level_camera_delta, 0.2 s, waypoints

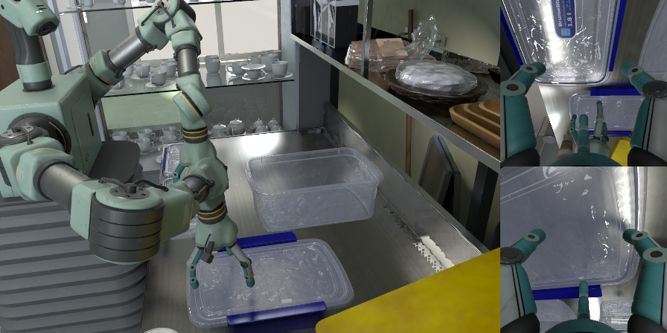R -90 618 759, 10 99 4, -80 5 60, 125, tips 0 -70 147, 61 36 146, -60 35 146. L -150 520 946, 0 100 -1, 79 1 62, 124, tips 0 70 147, 61 -35 147, -60 -35 146. Base. Camera 645, -2 43 90, 100 5 0

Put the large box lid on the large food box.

R462501494500500500502t500500499i502502500m500500500 L500500500500500500501t500500500i500500500m500500500 B500500500
